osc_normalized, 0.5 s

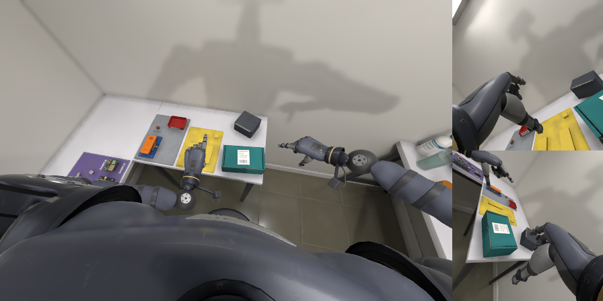R 436 -190 206, 17 28 -94, 43 84 33, 72, tips 15 -12 123, 15 105 124, 6 44 74, -10 40 66, -21 39 60. L 384 167 204, 77 9 -63, -64 -1 -77, 71, tips 15 12 123, 15 -105 124, 6 -44 74, -10 -40 66, -21 -39 59. Base. Head 12 62. Camera 113 14 767, 45 10 -89, 21 -98 0

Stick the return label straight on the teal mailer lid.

done
